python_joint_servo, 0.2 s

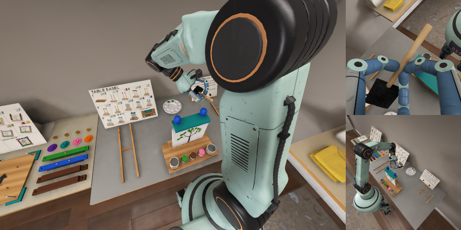R joints -14 17 100 -36 99 -75, 363 -58 1197, -41 -69 -60, -28 72 -63, 5, tips 0 -15 132, 8 5 131, -6 4 132. Torso joints 318. Base. Head -17 53. Camera 40 188 1562, 58 -18 -79, -30 -96 0
arm.servo_j([-0.244, 0.304, 1.754, -0.625, 1.732, -1.306])
arm.gripper.move(0.005)
arm.move_thumb(0.000, -0.015, 0.132)
arm.move_index(0.008, 0.005, 0.131)
arm.move_middle(-0.006, 0.004, 0.132)
torso.move(0.318)
base.move(0.000, 0.000, 0.000)
head.move(-0.300, 0.918)

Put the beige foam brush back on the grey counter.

arm.servo_j([-0.175, 0.440, 1.605, -0.475, 1.702, -1.164])
arm.gripper.move(0.000)
arm.move_thumb(0.000, -0.006, 0.126)
arm.move_index(0.008, 0.000, 0.130)
arm.move_middle(-0.003, -0.004, 0.127)
head.move(-0.299, 0.918)
